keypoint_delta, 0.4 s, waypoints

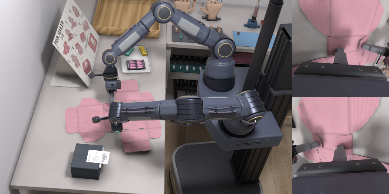R -85 1372 1316, 7 87 -49, -13 50 86, 0. L -65 1372 1200, -7 87 49, -13 -50 86, 0. Base. Camera 1393, 4 71 71, 100 -5 0

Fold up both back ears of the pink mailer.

R501462540496516525494515536 L513462462503517471503512469 B500500500
